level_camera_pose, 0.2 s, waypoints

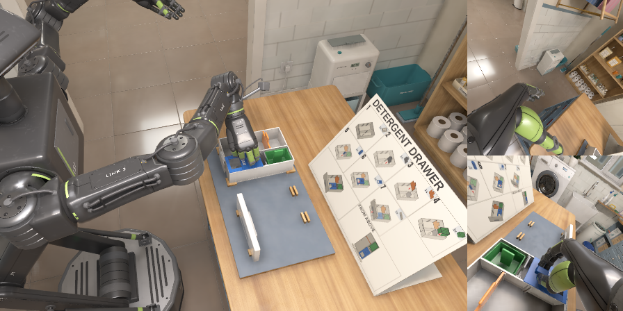R 51 803 648, 16 99 0, 27 -5 -96, 9, tips 16 33 124, 23 57 125, 7 57 125, -10 43 56, -22 42 51. L -190 585 1063, 74 52 -42, -22 -40 -89, 96, tips 15 12 123, 21 -106 124, 4 -106 125, -13 -107 122, -28 -104 102. Base. Camera 892, 0 78 63, 100 0 0
R513701412516599500527495404009t500500500i500500500m500500500r500500500l500500500 L452646516574552458478460411096t500500500i500500500m500500500r500500500l500500500 B500500500

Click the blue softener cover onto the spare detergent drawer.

R513700412515599500527496404000t500503499i500499499m500499499
